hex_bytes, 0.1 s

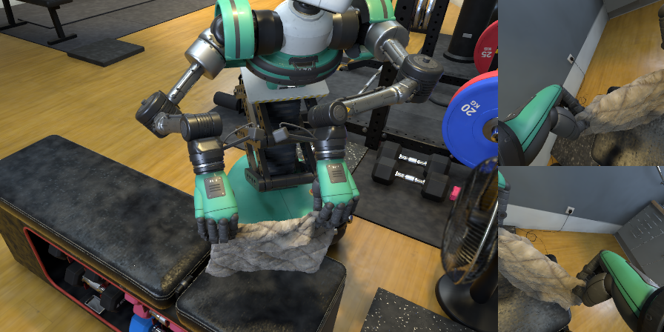R -35 555 518, 7 100 3, 23 1 -97, 0, tips 16 30 123, 21 45 124, 4 44 124, -13 47 122, -28 49 109. L 155 559 560, -7 100 1, -24 -3 97, 1, tips 15 -30 124, 21 -47 124, 5 -46 125, -12 -47 122, -28 -49 109. Camera 1268, 1 59 80, 100 -1 0

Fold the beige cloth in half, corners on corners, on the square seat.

8018077E98037FB7F5FFF8008008008008008008008008008008008008008008008027FD7E6800800800FFF800800800800800800800800800800800800800800800
